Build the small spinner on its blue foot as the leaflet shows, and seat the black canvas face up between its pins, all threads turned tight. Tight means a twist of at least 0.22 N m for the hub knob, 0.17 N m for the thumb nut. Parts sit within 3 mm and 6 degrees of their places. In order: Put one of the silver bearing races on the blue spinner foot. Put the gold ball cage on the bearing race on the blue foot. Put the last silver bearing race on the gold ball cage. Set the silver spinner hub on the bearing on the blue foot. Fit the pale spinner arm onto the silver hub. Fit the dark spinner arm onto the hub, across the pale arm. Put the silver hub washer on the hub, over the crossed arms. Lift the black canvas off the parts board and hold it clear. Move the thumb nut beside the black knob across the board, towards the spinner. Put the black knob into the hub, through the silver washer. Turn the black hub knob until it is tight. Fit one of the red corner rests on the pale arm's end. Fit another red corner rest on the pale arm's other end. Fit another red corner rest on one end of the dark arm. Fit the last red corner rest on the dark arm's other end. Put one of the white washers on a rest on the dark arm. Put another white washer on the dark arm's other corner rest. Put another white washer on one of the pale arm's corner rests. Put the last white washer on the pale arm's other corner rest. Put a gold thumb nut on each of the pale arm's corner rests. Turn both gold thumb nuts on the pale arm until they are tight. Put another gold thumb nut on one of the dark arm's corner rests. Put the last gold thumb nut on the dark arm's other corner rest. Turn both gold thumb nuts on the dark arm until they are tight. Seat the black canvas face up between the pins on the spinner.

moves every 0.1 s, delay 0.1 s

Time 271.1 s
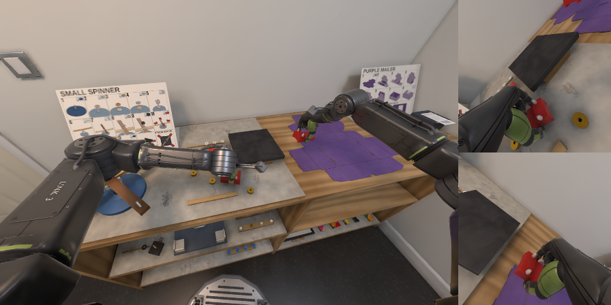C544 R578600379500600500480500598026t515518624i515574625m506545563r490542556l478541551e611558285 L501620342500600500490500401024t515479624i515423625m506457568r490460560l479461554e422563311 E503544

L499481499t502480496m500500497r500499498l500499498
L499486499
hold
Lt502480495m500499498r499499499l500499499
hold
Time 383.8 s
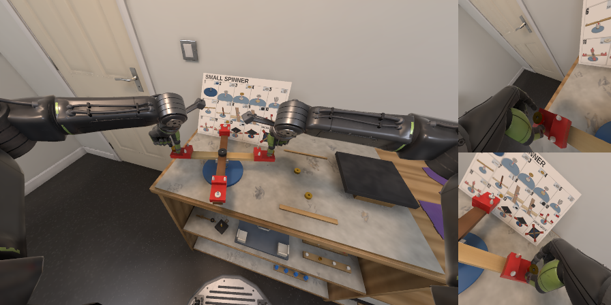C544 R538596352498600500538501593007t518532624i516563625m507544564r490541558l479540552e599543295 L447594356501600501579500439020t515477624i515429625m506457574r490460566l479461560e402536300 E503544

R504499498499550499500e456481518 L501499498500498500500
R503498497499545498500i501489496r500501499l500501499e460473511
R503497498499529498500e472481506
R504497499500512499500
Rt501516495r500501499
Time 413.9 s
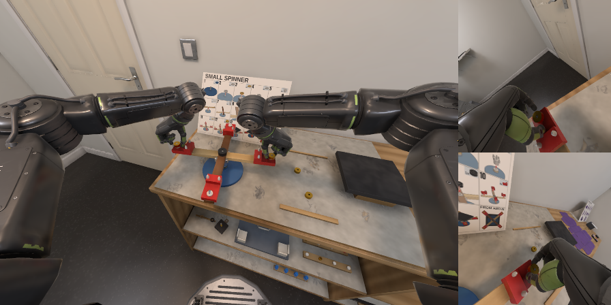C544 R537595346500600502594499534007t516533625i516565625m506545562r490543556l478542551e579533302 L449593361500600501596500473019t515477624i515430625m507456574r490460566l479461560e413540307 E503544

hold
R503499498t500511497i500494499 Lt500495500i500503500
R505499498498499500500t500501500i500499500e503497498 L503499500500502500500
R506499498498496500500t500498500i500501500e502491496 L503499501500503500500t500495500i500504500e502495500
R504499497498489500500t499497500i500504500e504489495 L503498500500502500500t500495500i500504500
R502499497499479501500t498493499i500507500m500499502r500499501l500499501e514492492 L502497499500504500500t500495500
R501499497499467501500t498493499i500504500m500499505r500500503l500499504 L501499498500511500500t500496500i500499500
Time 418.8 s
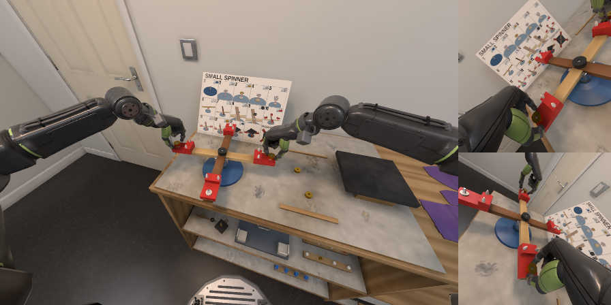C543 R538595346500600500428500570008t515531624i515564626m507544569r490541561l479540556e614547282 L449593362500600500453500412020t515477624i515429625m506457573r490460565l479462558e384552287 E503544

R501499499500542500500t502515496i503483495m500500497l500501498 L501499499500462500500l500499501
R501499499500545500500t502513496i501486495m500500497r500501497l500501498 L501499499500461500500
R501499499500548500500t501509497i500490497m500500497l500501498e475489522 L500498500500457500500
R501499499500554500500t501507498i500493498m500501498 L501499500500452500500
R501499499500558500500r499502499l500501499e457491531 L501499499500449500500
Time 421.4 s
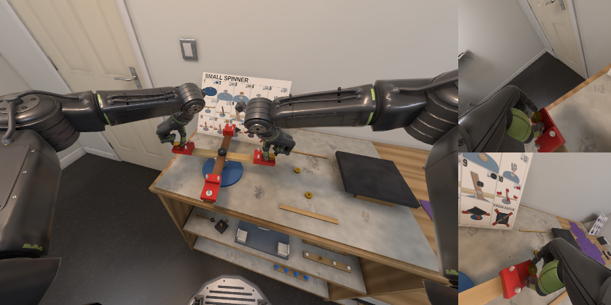C544 R537595345500600500581500558016t515525625i516568625m507545565r490542558l478541552e584526298 L449594362501600501595500468012t515472624i516434625m506457574r490460566l478461559e413537306 E503544

R500499499500446501500m499500506l501499504e544505476 L500499499500537500500t500498499i500502499
R500499499500445501500m499499505r500500503l501499504 L500499499500543500500t500494498i500506498m500500498r500500498l501500499
R500498499501445500500t500501500r500500502e539511473 L499499499500547500500t500489497i501511497m500500497r500500497l501500497
R500499499501452500500r500500502e529507477 L499498499500544500500t501486496i502513496m500500497
R499499499500459501500i499499500 L498498499501538500500t500487496m500500497r500500497l501500497
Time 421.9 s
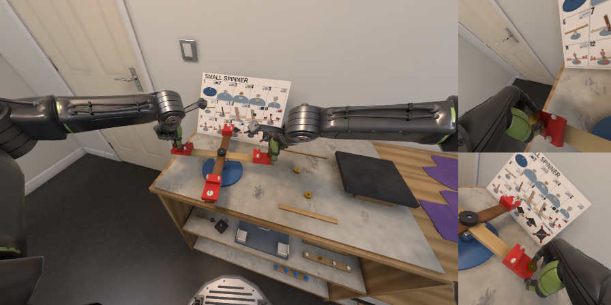C544 R537595346500600499496501600020t515522625i516572626m506543573r490541564l479539559e605529286 L449594362501600500553500415007t516470624i516439624m506457572r490460564l479461558e398537298 E503544

R499499500500462501500r500500502 L498499500501535500500t498487496m500500497r500500497
R500499500500463501500 L497499500500534500500m500500497l500500498
R500498500501463500500 L497498500500533500500m500500497r500500497l500500498
R499498500501464500500e503526505 L497498501501532499500t496488496m500500497l500500498
R499499500500462500500e499538511 L497499501500534499500m500500497r499499497l500499498
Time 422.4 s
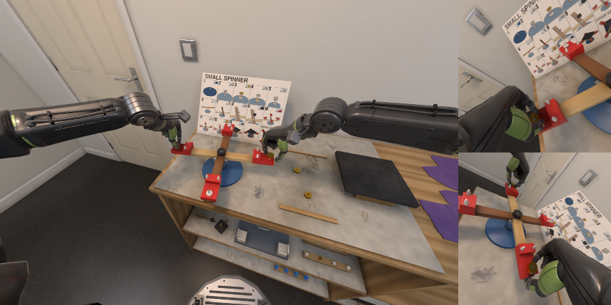C543 R537595346500600500430500572019t515523625i515571626m506543574r490540566l479539559e612536281 L449594362500600500488500401004t519468623i516440624m506457568r491460560l479461554e386541289 E503544

R499500499500459500500e492546517 L496499500500536500500
R499500499501458500500e485540520 L496498501500538500500t495489497i501510497m500499498l500499499
R499500499501461500500 L497499501500539500500
R499499499501463500500 L497499501500540499500t495491497i501512496m500499498r500499499l500499499e507523511
R499498499500470500500 L497499500500543499500e513531517
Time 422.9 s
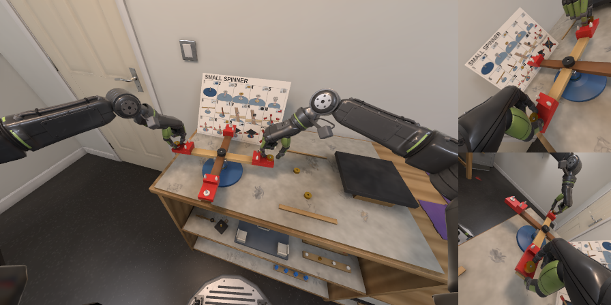C544 R537596346500600500400500507019t515523625i515571626m506543574r490540566l479539559e607555289 L449595362499600500428500430004t517466623i516438624m506456564r490459557l478459552e384545287 E503544

R499498499500485499500 L497499499500547500500
L498499499500548500500t499490497i502514496r500499499
L500499499499546500500
L501498498499536500500t501489497m500499500r500499499
L501498498500518500500t502493498
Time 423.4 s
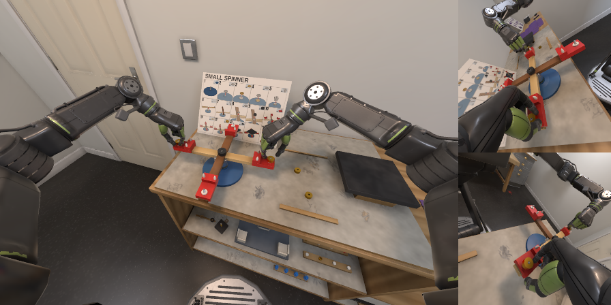C544 R537595346500600500402500480019t515523625i515571626m506543574r490540566l479539559e602555294 L448594362500600501400500508000t514461622i517447622m506456563r490458556l478459551e397554299 E503544

L500499498500505500500t502493498
Lt501504503i499494504m500502512r500502510l501502508
Lt500503503
Lt500501502i499497502
Lt500497501i500504501
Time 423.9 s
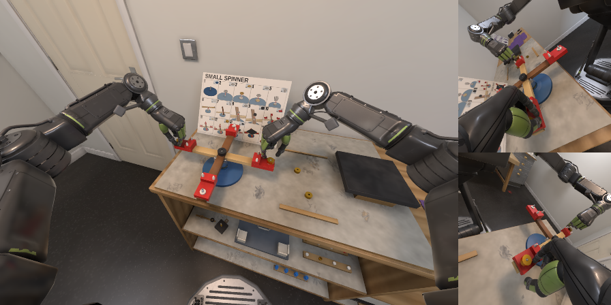C544 R537595346500600500402500481019t515523625i515571626m506543574r490540566l479539559e602555294 L449594362500600501403500524000t515462624i516444625m506457572r490459563l479461557e401554302 E503544

R500498499 L500498499t500495500
R500493498 L500492499i501506499
R500486498 L500485498t501493498i502509497m500500499
R500478499 L501478498t501494498i501506498m500500497r500500497l500500497
R500476499 L501476498t500496499i500501500
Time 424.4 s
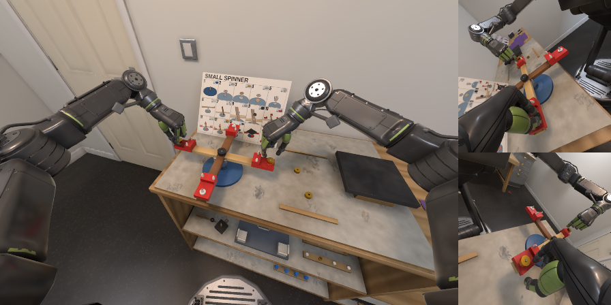C544 R537592346500600500402500481019t515523625i515571626m506543574r490540566l479539559e602554293 L448591362500600501403500524000t515460625i517449625m506457574r490459566l479461559e401553302 E503544

R501485499 L500485499t500497499m500500499r500500499l500500499
R501494499 L500495499t500496499m500500501r500500501l500500501
Lt501493498i501505498m500499500r500500501
Lm500500498r500500499l500500499
Lr500500498
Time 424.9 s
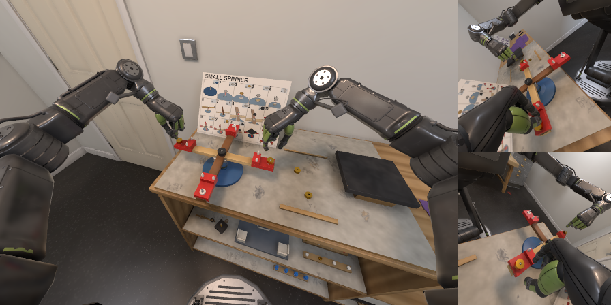C544 R537586346500600500402500481019t515523625i515571626m506543574r490540566l479539559e601551294 L448585362500600501403500524000t515459625i517448626m506457572r490459564l478461558e401551302 E503544

Lm500500497r500500497l501499498
R500499498 Lr500499498
L500499498
Lt501495498l500500499
R500499499 Li501505498
Lt500496498
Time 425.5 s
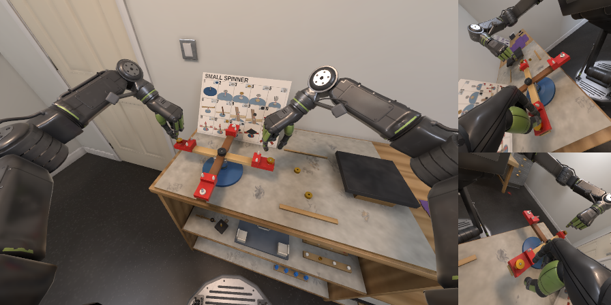C544 R537586346500600500402500481019t515523625i515571626m506543574r490540566l479539559e601551294 L448585361500600501403500524000t515458624i517448626m506456569r490459561l479460555e401551302 E503544

Rt500499500 Lr500500499
R500499497500497500500 L501498499500494500500t500499499i500502500r499500500
R499499495500492500500 L501498501500484500500t500509500i499492501m500500502r500500502l500500502
R498499494500487500500 L500499501500474500500t500518500i498482500m500500505r500500503l500501504
R497499494500483500500 L499499501500467500500t500519500i498479500m500500505r500499503e477498482
R498499494500481500500 L499499502501464500500r500500502l501501503
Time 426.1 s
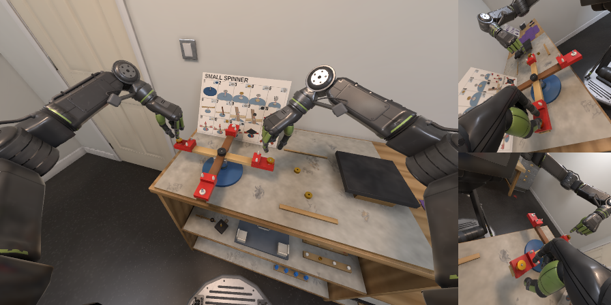C544 R537586344500600500405500470020t515522625i515571626m506543574r490540566l479539559e599552295 L449585362500600500400500502003t515466624i516441627m506456571r490459563l478460557e396551299 E503544

R499500495500481500500e486497508 L500499502501463500500i499494499r500500502
R499501495500481500500 L502499501500463499500r500501501
R499500495500481500500 L502498501500462499500r500501501
R499501495500482500500 L501499501500462500500t500499501e492489490
R499502495500483500500 L501499501500463500500
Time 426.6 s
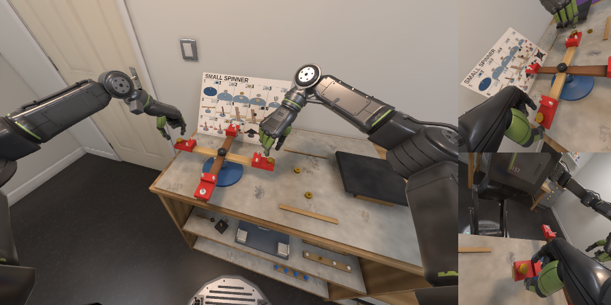C544 R536586342500600500422500438020t515522625i515571626m506543574r490540566l479539559e592551300 L449585364500600501423500437023t514479624i515427626m506456574r490459565l479461560e386549289 E503544

R500503495500486500500 L502499501500462499500
R500503495500490500500 L501499502500462500500
R500502496500494500500 L501499502500462500500
L502499501500462500500
L501499501500463500500e518491516
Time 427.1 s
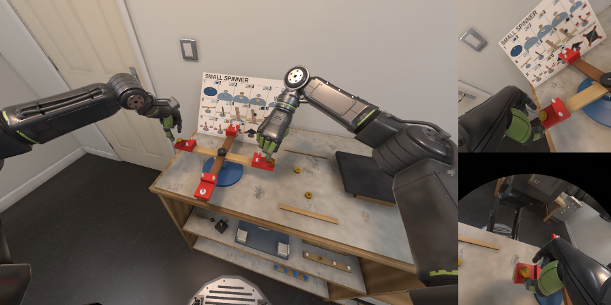C544 R535588340500600500438500422020t515522625i515571626m506543574r490540566l479539559e588552302 L449585365500600500482500402021t515478625i515427626m506456574r490460566l479461560e387544290 E503544

L501499502500463500500
L501500502500462500500
L501501501500462500500e528492520
L501501501500464500500
L501500501500466500500
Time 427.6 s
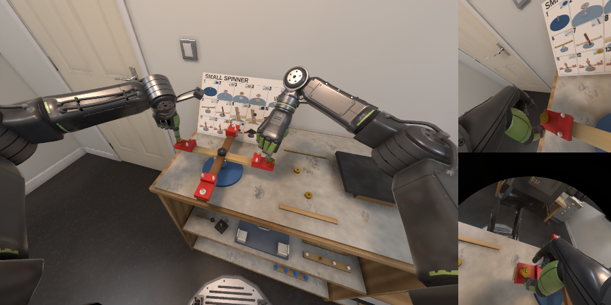C544 R535588340500600500438500422020t515522625i515571626m506543574r490540566l479539559e588552302 L449586366501600500551500414021t515478625i515427626m506456574r490460566l479461560e399539299 E503544

L501501501500471500500
L501502501500478501500
R500499499 L501501500500487501500
L500500499
hold
